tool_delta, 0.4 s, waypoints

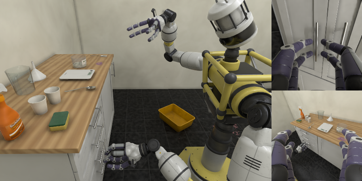R 28 204 1254, -75 34 -57, -59 4 81, 202, tips 29 -117 235, 29 116 235, -29 116 235, -29 -116 235. L -186 955 730, -94 35 -3, -35 -94 -1, 31, tips 29 28 234, 29 -28 235, -29 -28 235, -29 31 234. Camera 1188, 0 48 87, 100 0 0

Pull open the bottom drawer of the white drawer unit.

R500500500500500500500 L499500535499499500486t500492500i500508500m500508500r500494500
